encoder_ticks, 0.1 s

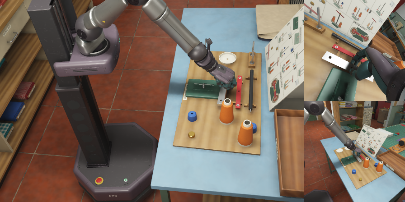R joints 27 51 16 97 49 -6 -55, 623 -120 55, 2 9 -100, 96 -27 0, 16, tips 14 29 123, 23 60 124, 6 61 124, -10 42 57, -22 42 51. Torso joints 774. Base. Camera 465 -1248 1186, -10 68 -73, 99 3 -11
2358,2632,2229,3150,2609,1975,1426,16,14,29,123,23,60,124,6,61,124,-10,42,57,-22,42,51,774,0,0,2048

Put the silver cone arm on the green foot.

2265,2584,2166,3206,2823,1874,1449,0,17,42,120,22,54,122,6,54,122,-10,42,57,-21,41,52,774,0,0,2048
